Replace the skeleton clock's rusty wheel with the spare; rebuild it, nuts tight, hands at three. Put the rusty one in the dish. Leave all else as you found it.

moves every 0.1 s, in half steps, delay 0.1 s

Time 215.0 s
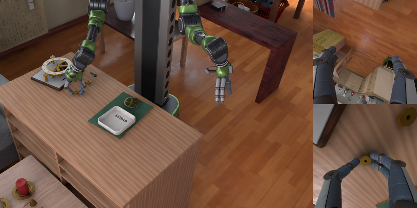C542 R407815619500600500596500528024t500479644i512520646m488521647e434726704 L591755550515588455549533581126t500575645i512426647m488426647e554718644

R499462504
R497450512500506500500t500499500i500501500m500502500
R497452524500512500500t500498500i500502500m500501499
R493460539500522500500t500498500
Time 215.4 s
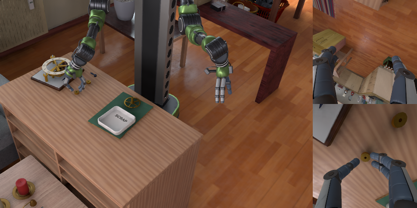C542 R407809620500600500596500526026t500479645i512521646m488523647e435728707 L591755550515588455549533581126t500575645i512426647m488426647e554718644

R490466553500532500500t500498501
R489470563500538500500
R488470569500540500500
R488468571500542500500
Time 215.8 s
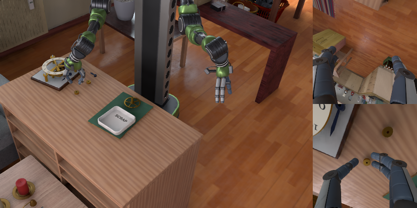C542 R405802629500600500600500507029t500476645i512522646m488523646e435732714 L591755550515588455549533581126t500575645i512426647m488426647e554718644

R486468571500542500500
R486468571500542500500
R488470571500542500500
R488470571502544500500
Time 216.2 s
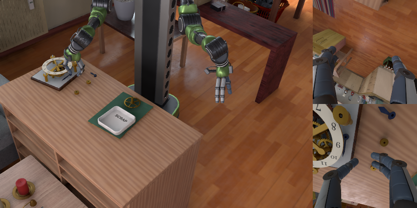C542 R403797642500600499598500481029t500476645i512522646m488523646e436735723 L591755550515588455549533581126t500575645i512426647m488426647e554718644

R488470571502544499500
R486472571502542499500
R488476569500540500500
R487480563500538500500
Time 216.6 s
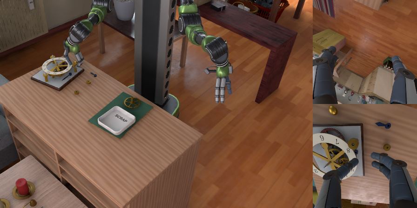C542 R400792654500600500590500456029t500476645i512522646m488523646e436738730 L591755550515588455549533581126t500575645i512426647m488426647e554718643

R492486554500532500500
R493496539502522500500
R497506524502514500500
R497508512
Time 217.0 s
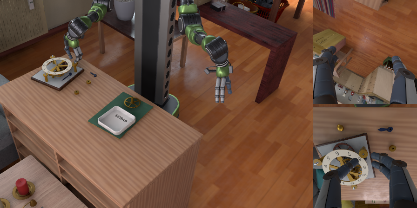C542 R399790663500600500580500440029t500476645i512522646m488523646e436739736 L591754550515588455549533581126t500575645i512426647m488426647e554718643

hold
hold
hold
R497508503500504498500
R497516505500506498500
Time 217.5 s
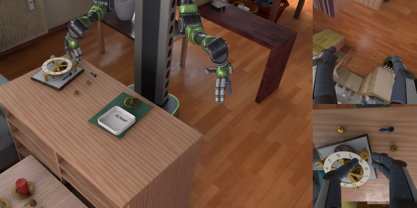C542 R399791663499600500579500438029t500476645i512522646m488523646e436739736 L591755550515588455549533581126t500575645i512426647m488426647e554718643

R497526505500508500500
R497532505498506500500
R499530504
R499524504
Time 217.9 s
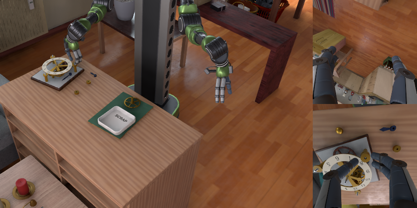C542 R398795664500600500576500435029t500476645i512522646m488523646e436739736 L591755550515588455549533581126t500575645i512426647m488426647e554718643

R500514502
hold
R500500502500500500500
Rt500504500i500496500m500497500
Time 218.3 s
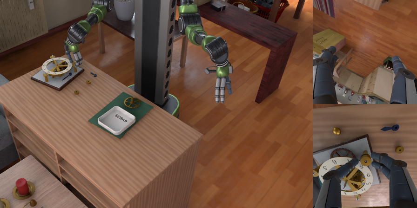C542 R398798664500600500576500435029t500476645i512522646m488523646e436739736 L591755550515588455549533581126t500575645i512426647m488426647e554718643

Rt500505500m500496500
Rt500505500i500496500
Rt500505500i500495500m500496500
Rm500496500
